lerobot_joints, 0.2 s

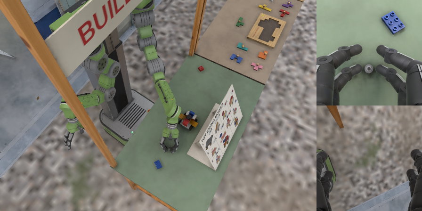R joints 83 -29 44 121 116 164 129, 158 -502 143, 20 -28 -94, -20 -95 24, 126, tips 18 -74 147, 18 74 147, -18 74 147, -18 -74 147. L joints -33 13 45 34 38 -69 77, 580 -217 37, 31 -53 -79, -87 -50 0, 22, tips 18 19 147, 18 -19 147, -18 -19 146, -18 19 147. Torso joints 656. Base. Camera 801 -612 1387, -29 39 -87, 80 60 0
{"right_j1.pos": 83.5, "right_j2.pos": -28.7, "right_j3.pos": 44.0, "right_j4.pos": 121.5, "right_j5.pos": 116.3, "right_j6.pos": 164.4, "right_j7.pos": 128.9, "right_grip.pos": 100, "right_thumb_x.pos": 18.4, "right_thumb_y.pos": -73.8, "right_thumb_z.pos": 146.7, "right_index_x.pos": 18.4, "right_index_y.pos": 73.7, "right_index_z.pos": 146.7, "right_middle_x.pos": -18.4, "right_middle_y.pos": 73.7, "right_middle_z.pos": 146.7, "right_ring_x.pos": -18.4, "right_ring_y.pos": -73.7, "right_ring_z.pos": 146.7, "left_j1.pos": -33.5, "left_j2.pos": 13.0, "left_j3.pos": 45.3, "left_j4.pos": 33.8, "left_j5.pos": 37.9, "left_j6.pos": -68.7, "left_j7.pos": 77.0, "left_grip.pos": 17, "left_thumb_x.pos": 18.4, "left_thumb_y.pos": 18.5, "left_thumb_z.pos": 146.8, "left_index_x.pos": 18.4, "left_index_y.pos": -19.1, "left_index_z.pos": 146.9, "left_middle_x.pos": -18.4, "left_middle_y.pos": -19.4, "left_middle_z.pos": 146.3, "left_ring_x.pos": -18.4, "left_ring_y.pos": 19.2, "left_ring_z.pos": 146.6, "t1.pos": 656.1, "forward.pos": 0.0, "left.pos": 0.0, "turn_left.pos": 0.0}

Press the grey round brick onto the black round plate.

{"right_j1.pos": 83.5, "right_j2.pos": -28.7, "right_j3.pos": 44.0, "right_j4.pos": 121.5, "right_j5.pos": 116.3, "right_j6.pos": 164.4, "right_j7.pos": 128.9, "right_grip.pos": 100, "right_thumb_x.pos": 18.4, "right_thumb_y.pos": -73.8, "right_thumb_z.pos": 146.7, "right_index_x.pos": 18.4, "right_index_y.pos": 73.6, "right_index_z.pos": 146.7, "right_middle_x.pos": -18.4, "right_middle_y.pos": 73.6, "right_middle_z.pos": 146.7, "right_ring_x.pos": -18.4, "right_ring_y.pos": -73.6, "right_ring_z.pos": 146.7, "left_j1.pos": -33.4, "left_j2.pos": 13.3, "left_j3.pos": 44.7, "left_j4.pos": 33.6, "left_j5.pos": 37.8, "left_j6.pos": -68.1, "left_j7.pos": 76.6, "left_grip.pos": 10, "left_thumb_x.pos": 18.4, "left_thumb_y.pos": 13.5, "left_thumb_z.pos": 146.8, "left_index_x.pos": 18.4, "left_index_y.pos": -13.1, "left_index_z.pos": 146.9, "left_middle_x.pos": -18.4, "left_middle_y.pos": -15.4, "left_middle_z.pos": 146.3, "left_ring_x.pos": -18.4, "left_ring_y.pos": 14.2, "left_ring_z.pos": 146.6, "t1.pos": 656.2, "forward.pos": 0.0, "left.pos": 0.0, "turn_left.pos": 0.0}
